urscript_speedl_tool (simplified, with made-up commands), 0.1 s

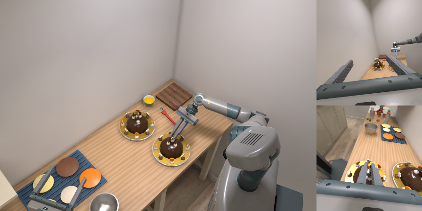R 150 1304 916, -54 64 -55, -71 0 70, 14. L -312 1005 502, 27 7 96, 96 8 -28, 128. Base. Camera 2342, 3 75 66, 100 -5 0

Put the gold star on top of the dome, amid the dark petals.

right: speedl(in_tool([0.024, -0.001, -0.040, 0.00, 0.00, 0.00]), a=5)
right: rq_move(227)
left: speedl(in_tool([0.000, 0.000, 0.000, 0.00, 0.00, 0.00]), a=5)
left: rq_move(0)
set_base([0.000, 0.000, 0.00])
